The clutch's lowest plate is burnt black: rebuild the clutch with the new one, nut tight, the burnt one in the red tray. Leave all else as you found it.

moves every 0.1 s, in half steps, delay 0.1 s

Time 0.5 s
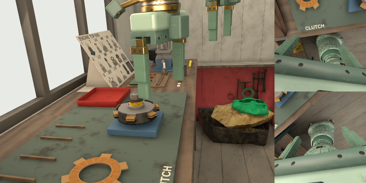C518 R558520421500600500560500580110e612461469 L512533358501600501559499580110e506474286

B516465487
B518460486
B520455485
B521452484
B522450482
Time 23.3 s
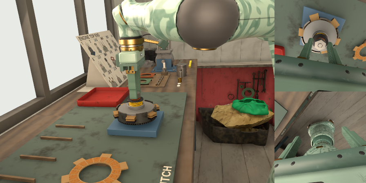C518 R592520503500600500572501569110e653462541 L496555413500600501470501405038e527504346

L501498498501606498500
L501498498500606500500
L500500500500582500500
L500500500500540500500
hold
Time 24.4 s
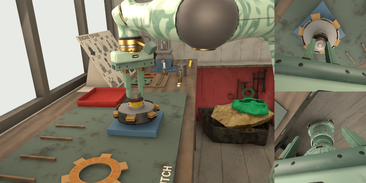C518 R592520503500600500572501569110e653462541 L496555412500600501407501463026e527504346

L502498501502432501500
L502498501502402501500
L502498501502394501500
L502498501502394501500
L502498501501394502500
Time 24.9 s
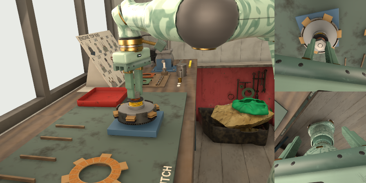C518 R592520503500600500572501569110e653462541 L496555413501600501456501410026e527504346

L502498501501392502500
L502498501501394502500
L502498501499392502500
L502498499499394502500
Re499500502 L502498499501392502500e501506498
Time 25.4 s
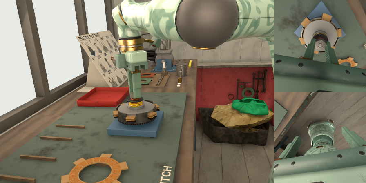C518 R592520503500600500572501569110e653462541 L496555413501600501552501415026e527504346

L502498499499392502500
L502498499499390502500
L502498499501392502500
L502498499499392502500
L502498499499394502500
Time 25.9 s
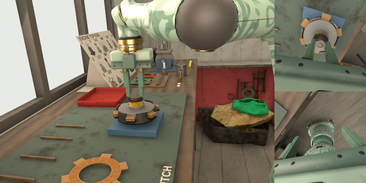C518 R592520503500600500572501569110e653462541 L496555413501600501600499498026e527505346

L502498499501392502500
L502498499499394502500
L504498499499394502500
L504498499499394502500
L504498499499392502500
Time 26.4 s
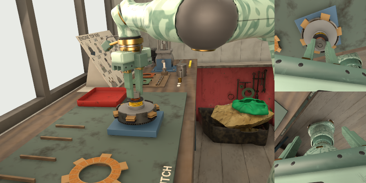C518 R591520503500600500572501569110e653462541 L496555413501600502554498584026e527505346

L504498499499396502500
L504498499499396502500
L504498499499392502500
L504498499499392502500
L504498499499394502500
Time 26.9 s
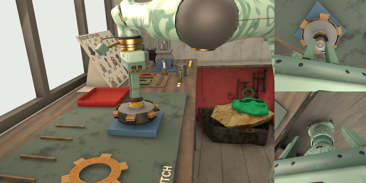C518 R591520503500600500572501569110e653462541 L496555413501600501468499595026e527504346

L504498499499418502500
L504498501500460500500
L504498501500488500500
hold
hold
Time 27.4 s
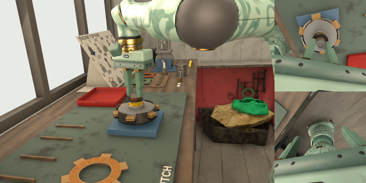C518 R592520503500600500572501569110e653462541 L496555412501600501421500561026e527504346

L504498501500502500512
hold
hold
hold
L501500498500524500500
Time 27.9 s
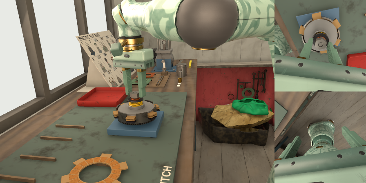C518 R592520503500600500572501569110e653462541 L496555413501600501421500561038e527504346

L501498498500568500500
L501498498500598500500
L500498500500604500500
L500500500500606500500
L500500500500606500500
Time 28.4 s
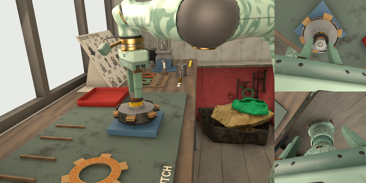C518 R592520503500600500572501569110e653462541 L496555413500600502482499598038e527504346

L502500499498606499500
L502498499498606499500
L500498500500608500500
L500500500500606500500
L501500498498606499500
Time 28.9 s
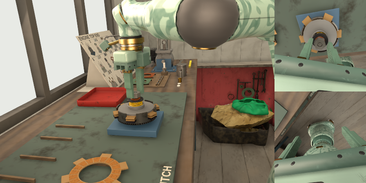C518 R592520503500600500572501569110e653462541 L496555413500600502574499567038e528504346

L502498499498606499500
L502498501500606500500
L500498500500606500500
L501498498498606499500
L500500500498604499500
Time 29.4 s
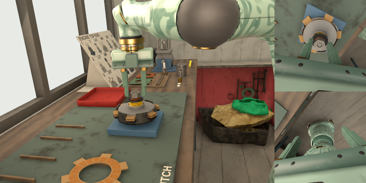C518 R592520503500600500572501569110e653462541 L496555413500600501596500473038e527504346

L500500500500606500500
L502500501501608498500
L502498499500608500500
L501498498500608500500
L501498498498606499500
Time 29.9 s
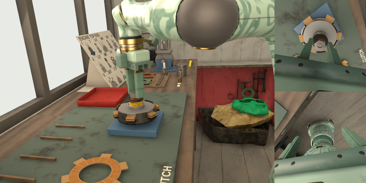C518 R592520503500600500572501569110e653462541 L496555413500600502530502404038e528504346

L500500500498606499500
L500500500500608500500
L502500501500608500500
L502498499500606500500
L501498498501608498500
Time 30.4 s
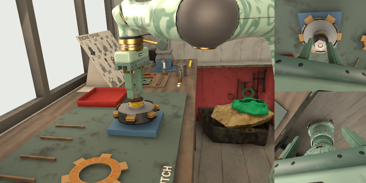C518 R592520503500600500572501569110e653462541 L496555413500600501435501424038e528504346

L500498500501584498500
L500500500500538500500
hold
hold
L502498501500500500462
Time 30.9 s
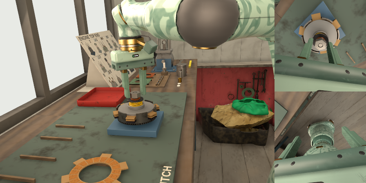C518 R592520503500600500572501569110e653462541 L496555413500600502407501463038e528504346

hold
hold
hold
L502498501500476500500
L502498501500436500500
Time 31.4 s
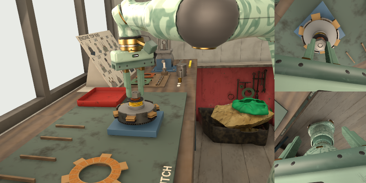C518 R592520503500600500572501569110e653462541 L496555412500600501410501456026e527504346

L502498501500408500500
L502498501502400501500
L502498501501398502500
L502496501499398502500
L502496501500398500500
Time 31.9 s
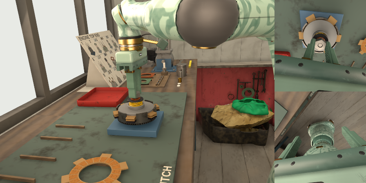C518 R592520503500600500572501569110e653462541 L496555413501600501480501402026e527504346

L502496501501398502500
L502496499499400502500
L502496499500398500500
L502496499499398502500e499504498
L502496499499398502500
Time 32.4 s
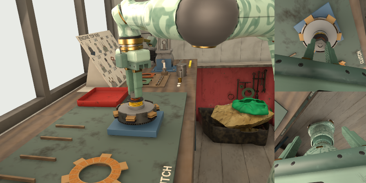C518 R592520503500600500572501569110e653462541 L496555413500600501569501428026e527504346

L502496499500400500500
L502496499501398502500
L502494499499398502500
L502494499500400500500
L502494499501400502500
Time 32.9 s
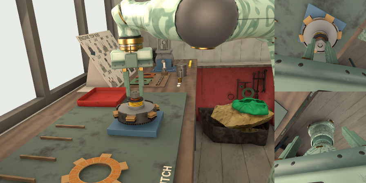C518 R591520503500600500572501569110e653462541 L496555413501600501599499514026e527504346

L502494499499398502500
L502494499499398502500
Re499500502 L504494499501398502500e501504498
L504494499499398502500
L504494499499398502500
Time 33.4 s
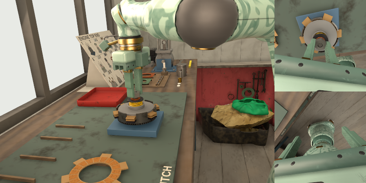C518 R591520503500600500572501569110e653462541 L496555413500600501554499584026e527504346

L504494499499422502500
L504494499499464502500
hold
L502498499501500498500
hold
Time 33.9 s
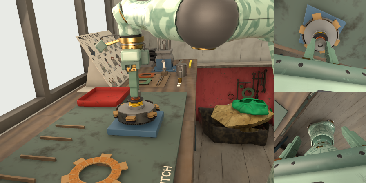C518 R592520503500600500572501569110e653462542 L496554413500600501510499599026e527504346

hold
L502498501500500500512
hold
hold
hold
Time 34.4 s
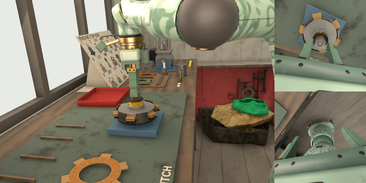C518 R592520503500600500572501569110e653462542 L496554413500600501510499599038e527504346

L502500499500526500500
L502500499500570500500
L501500498500600500500
L500500500500610500500
L500500500498612499500
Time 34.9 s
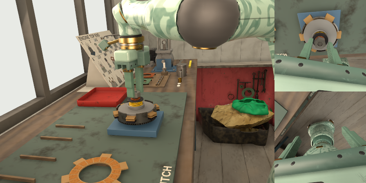C518 R592520503500600500572501569110e653462542 L496554413500600502569499572038e528504346

L500500500498612499500
L501500498500610500500
L502500499500610500500
L502500499498610499500
L500500500498612499500
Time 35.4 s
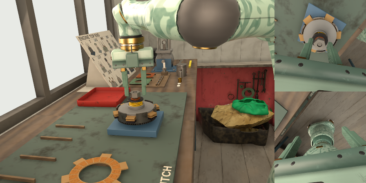C518 R592520503500600500572501569110e653462542 L496554413500600501597500476038e527504346

L500500500500584500500
L500500500500542500500
hold
hold
L502498499500498500462
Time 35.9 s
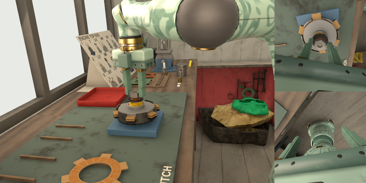C518 R592520503500600500572501569110e653462542 L496555413500600501581501441038e527504346

hold
L500498500500500500500
hold
L502498499500476500500
L502498499502430501500
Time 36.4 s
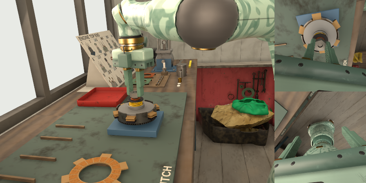C518 R592520503500600500572501569110e653462542 L496554413500600501582500443026e527504346

L502498499502400501500
L502496499500390500500
L502496499500388500500
L502496499500388500500
L502496499500388500500
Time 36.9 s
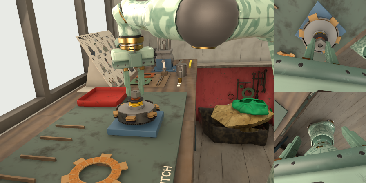C518 R592520503500600500572501569110e653462542 L496554413500600502591500542026e527504346

L502498499500388500500
L502498499502388501500
L502496499502390501500
L504496499500414500500
L504498499500458500500
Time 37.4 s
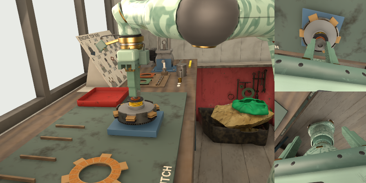C518 R592520503500600500572501569110e653462542 L496554413500600501515499599026e527504346

hold
hold
L504498499501502498512
hold
hold
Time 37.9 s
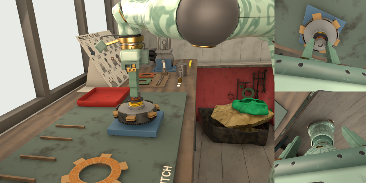C518 R592520503500600500572501569110e653462542 L496554413500600502511498599038e528503346

hold
L500500500500508500500
L500500500500546500500
L500500500500588500500
L500498500498606499500
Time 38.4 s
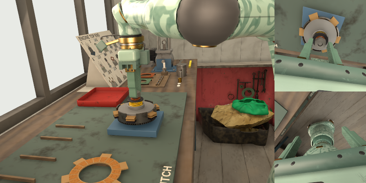C518 R592520503500600500572501569110e653462542 L496554413500600502544498590038e528503346

L501500498498608499500
L501500498500610500500
L502500499500612500500
L502500501500612500500
L500500500498610499500
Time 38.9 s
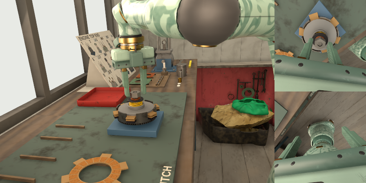C518 R592520503500600500572501569110e653462542 L496554412500600502598500518038e528503346

L500500500498610499500
L500500500500604500500
L501500498500564500500
L501500498500522500500
hold
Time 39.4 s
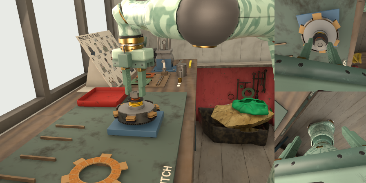C518 R592520503500600500572501569110e653462542 L496554412500600502581501441038e528503346

L502498501500500500462
hold
hold
hold
L502498499500492500500
